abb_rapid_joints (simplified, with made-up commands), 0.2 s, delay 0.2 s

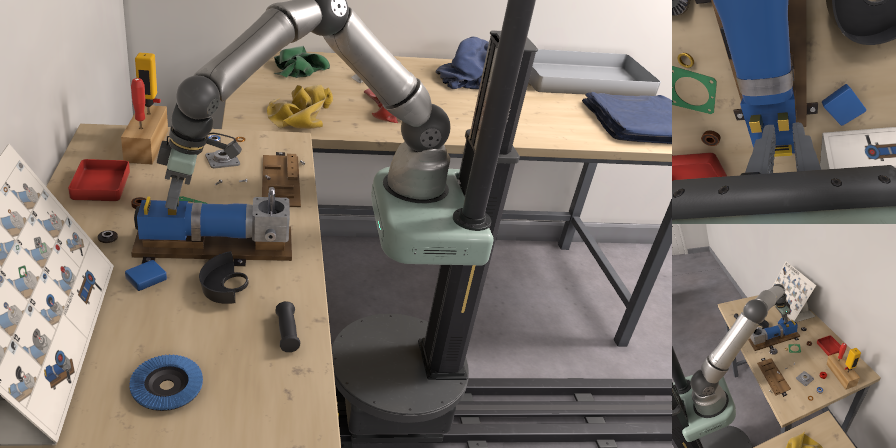R joints -3 40 45 82 -41 61 -124, 596 296 118, 25 0 -97, 0 100 0, 19. Torso joints 452. Camera 418 1464 847, -11 -83 -55, -99 7 8
MoveAbsJ [-2.5,40.1,44.8,81.8,-41.4,61.3,-124.2], v10, fine, tool0;
g_MoveTo 18.7;
Set_torso [452.3];

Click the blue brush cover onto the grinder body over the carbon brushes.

MoveAbsJ [-2.5,39.5,45.1,81.1,-40.8,62.3,-124.7], v20, fine, tool0;
